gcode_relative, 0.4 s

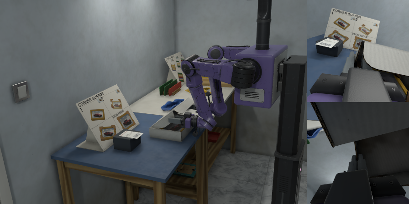R 520 -120 126, 100 8 -1, -8 99 7, 6. L 497 123 128, 99 15 0, 15 -99 5, 22. Base. Camera -304 1522 757, 52 -80 -31, -84 -53 -5

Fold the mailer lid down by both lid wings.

T1 G91 G1 X-0.1 Y0.2 Z0.3 A0.0 B0.0 C0.0 S0.0
T2 G91 G1 X-22.2 Y-1.1 Z1.2 A-0.6 B5.0 C-1.5 S22.3
